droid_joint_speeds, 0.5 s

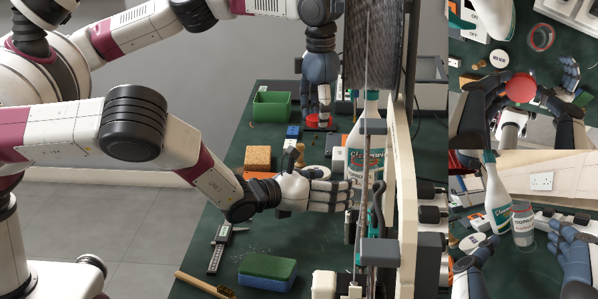R joints 134 11 38 91 -34 44 66, 806 50 840, 76 64 -15, 64 -76 0, 84, tips 0 -51 145, 23 51 147, 0 51 147, -23 51 147. L joints 143 8 63 45 -57 -92 136, 776 122 957, 0 0 -100, 25 -97 0, 47, tips 0 29 144, 23 -26 145, 0 -35 147, -23 -26 146. Torso joints 61. Camera 834 -1241 1496, -17 90 -41, 98 17 -4

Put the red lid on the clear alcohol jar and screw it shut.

[-0.22, -0.23, 0.09, -0.58, -0.10, -0.24, 0.15, 0.38, 0.000, 0.004, 0.000, 0.000, -0.004, 0.000, 0.000, -0.004, 0.000, 0.000, -0.004, 0.000, 0.00, 0.00, 0.00, 0.00, 0.00, 0.00, 0.00, 0.75, 0.000, 0.000, 0.000, 0.000, 0.000, 0.000, 0.000, 0.000, 0.000, 0.000, 0.000, 0.000, 0.000]
